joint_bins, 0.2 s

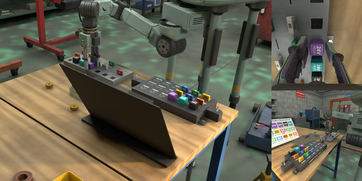R joints 75 104 -70 120 112 -100 -62, 603 -80 906, 0 0 -100, 93 36 0, 39. Torso joints 560. Base. Camera 1104 1175 1487, -45 -76 -47, -87 49 5

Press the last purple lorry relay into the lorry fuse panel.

128 128 128 128 128 128 128 83 128 128 128 128
